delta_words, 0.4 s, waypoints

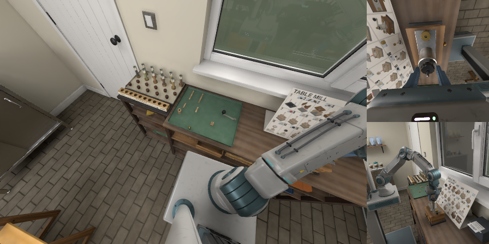R 711 565 177, -31 94 13, -38 0 -92, 42. Base. Camera 754, 0 87 50, 100 0 0

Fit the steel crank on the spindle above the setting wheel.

R up 21 away 1 tipaway 0 B500500500
